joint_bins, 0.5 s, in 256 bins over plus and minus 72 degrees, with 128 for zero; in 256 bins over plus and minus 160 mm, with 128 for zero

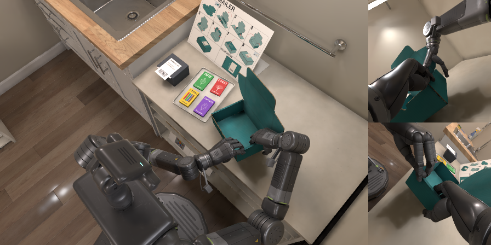R joints 64 20 -33 76 76 -100 -55, 541 -116 882, 0 -4 -100, -6 100 -4, 31, tips 15 25 124, 21 71 126, 4 70 125, -13 70 121, -28 71 109. L joints 28 8 -59 121 -40 -61 52, 467 -78 912, 75 -24 -62, -59 19 -78, 0, tips 13 -63 115, 22 -51 126, 3 -51 126, -13 -51 122, -28 -53 109. Torso joints 228. Base. Camera 100 -290 1979, 24 39 -89, 74 -66 -9

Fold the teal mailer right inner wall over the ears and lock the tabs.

128 128 128 128 128 128 128 78 128 128 128 128 127 128 128 128 128 128 128 128 128 128 128 127 132 129 134 131 126 126 0 129 124 125 128 130 127 128 130 127 128 128 128 128 128 128 128 128 128 128
